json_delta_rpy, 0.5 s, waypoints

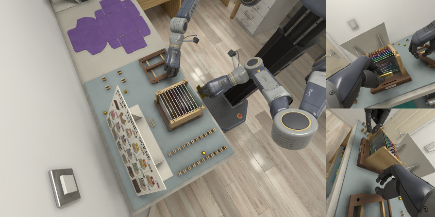R 477 -185 81, 28 4 -96, 44 88 17, 11, tips 16 34 124, 24 60 125, 6 60 125, -10 40 66, -21 39 60. L 405 2 128, 34 -24 -91, -94 -6 -34, 0, tips 15 -41 124, 16 -54 125, 6 -45 63, -10 -43 55, -22 -42 51. Base. Camera 726 207 813, -14 -30 -94, -88 47 -1

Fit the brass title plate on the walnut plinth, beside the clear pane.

{"right": {"position": {"x": 0.0, "y": 0.1, "z": -0.1}, "grip": 0.12, "thumb": {"thumb_x": 0.0, "thumb_y": -0.2, "thumb_z": 0.0}, "index": {"index_x": 0.0, "index_y": 0.1, "index_z": 0.0}, "middle": {"middle_x": 0.0, "middle_y": -0.1, "middle_z": 0.0}, "ring": {"ring_x": -0.1, "ring_y": 0.0, "ring_z": -0.5}, "little": {"little_x": 0.2, "little_y": 0.0, "little_z": 0.0}}, "left": {"position": {"x": 17.5, "y": -0.2, "z": -60.4}, "rotation": {"roll": 0.1, "pitch": -1.1, "yaw": 0.0}, "thumb": {"thumb_x": 1.3, "thumb_y": -11.1, "thumb_z": -3.8}, "index": {"index_x": 1.8, "index_y": 11.2, "index_z": -4.5}, "middle": {"middle_x": 0.0, "middle_y": 0.5, "middle_z": -0.1}, "ring": {"ring_x": -0.2, "ring_y": 0.6, "ring_z": 0.2}, "little": {"little_x": 0.4, "little_y": 0.0, "little_z": 0.0}}, "base": {"forward": -0.1, "left": -0.2, "turn_left": 0.0}}
